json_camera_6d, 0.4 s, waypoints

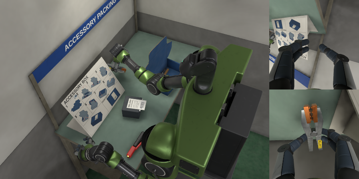R -130 -154 1895, -19 61 77, -35 69 -64, 33, tips 0 -25 145, 12 25 147, -12 26 146. L -276 290 1434, -35 -18 92, -79 58 -19, 26, tips 0 22 145, 12 -21 146, -12 -21 147. Base. Camera 2259, -5 -65 -76
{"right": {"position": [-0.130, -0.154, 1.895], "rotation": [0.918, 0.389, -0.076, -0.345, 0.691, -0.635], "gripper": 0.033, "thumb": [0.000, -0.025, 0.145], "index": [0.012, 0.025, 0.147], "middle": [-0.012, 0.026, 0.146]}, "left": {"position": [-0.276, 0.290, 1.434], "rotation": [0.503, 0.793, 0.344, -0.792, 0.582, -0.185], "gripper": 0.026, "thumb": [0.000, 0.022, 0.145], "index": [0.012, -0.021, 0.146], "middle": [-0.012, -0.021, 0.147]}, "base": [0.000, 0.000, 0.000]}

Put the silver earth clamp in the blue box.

{"right": {"position": [-0.138, -0.228, 1.810], "rotation": [0.798, 0.602, -0.035, -0.504, 0.635, -0.586], "gripper": 0.018, "thumb": [0.000, -0.002, 0.137], "index": [0.012, 0.005, 0.141], "middle": [-0.012, 0.006, 0.140]}, "left": {"position": [-0.281, 0.229, 1.360], "rotation": [0.503, 0.793, 0.343, -0.791, 0.583, -0.185], "gripper": 0.027, "thumb": [0.000, 0.022, 0.145], "index": [0.012, -0.022, 0.146], "middle": [-0.012, -0.021, 0.146]}, "base": [0.000, 0.000, 0.000]}
